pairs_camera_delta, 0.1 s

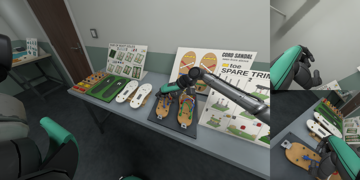R 174 67 529, 5 78 63, -90 -23 36, 15, tips 17 26 106, 17 68 108, 6 44 74, -10 40 66, -21 39 59. L -18 -355 223, 39 7 92, -26 97 4, 15, tips 17 -26 106, 17 -68 108, 7 -43 74, -10 -40 66, -21 -39 59. Base. Head 28 33. Camera 463, -5 -77 -63

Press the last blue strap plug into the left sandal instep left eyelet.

R: position x=+1 y=+6 z=+5 rotation rx=+0.0 ry=+0.1 rz=+0.0 grip=-4 thumb thumb_x=+0 thumb_y=+5 thumb_z=+0 index index_x=+1 index_y=-5 index_z=+0 middle middle_x=+0 middle_y=+0 middle_z=+0 ring ring_x=+0 ring_y=+0 ring_z=+0 little little_x=+1 little_y=+0 little_z=+0 | L: position x=+0 y=+0 z=+0 grip=-1 thumb thumb_x=+0 thumb_y=+0 thumb_z=+0 index index_x=+0 index_y=+0 index_z=+0 middle middle_x=+0 middle_y=+0 middle_z=+0 ring ring_x=+0 ring_y=+0 ring_z=+0 little little_x=+1 little_y=+0 little_z=+0
